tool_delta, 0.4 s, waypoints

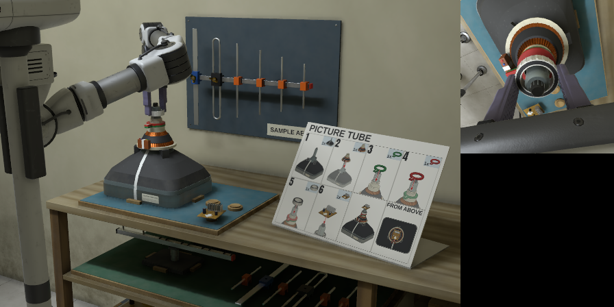R -224 356 1920, 1 100 0, 64 0 77, 49. Camera 632, 0 25 97, 100 0 0

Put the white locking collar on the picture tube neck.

R500500517500500500489
